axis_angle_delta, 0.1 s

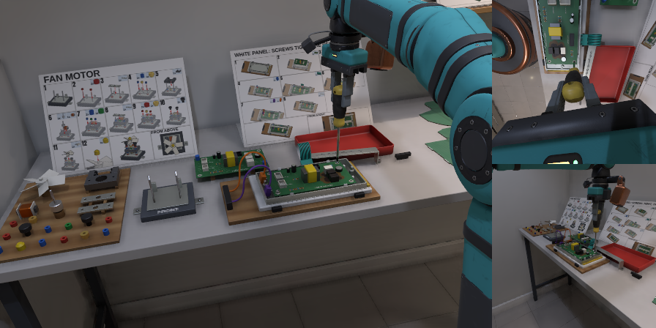R 690 117 216, -2 3 -100, 89 46 0, 31. Camera -210 266 566, 86 9 -50, 5 -100 -8

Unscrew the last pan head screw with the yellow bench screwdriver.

position: 0.1 0.2 -0.1; rotation: 0.00 0.00 1.00 34.5; gripper: 0.0
